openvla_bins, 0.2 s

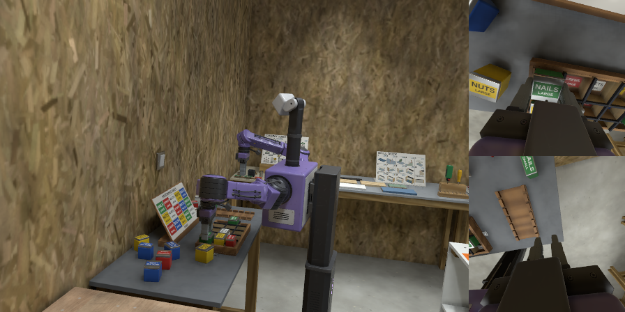R 49 99 2289, -5 99 16, 23 -15 96, 20. L -119 343 1726, -5 99 16, 22 -15 96, 55. Base. Camera 682, 5 -99 -16

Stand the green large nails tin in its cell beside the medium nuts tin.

120 132 130 128 126 128 150 128 129 128 128 128 128 190 128 128 128
